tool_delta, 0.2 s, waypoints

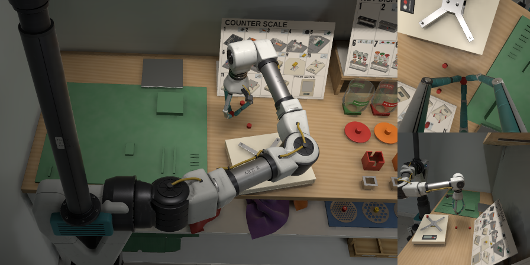R 177 1286 1024, 1 100 1, -100 1 7, 12, tips 0 -12 198, 11 6 199, -11 7 198. Base. Camera 2161, 4 81 59, 100 -5 0

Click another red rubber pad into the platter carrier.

R557480500499501467488t500513496i480490492m519489492 B500500500
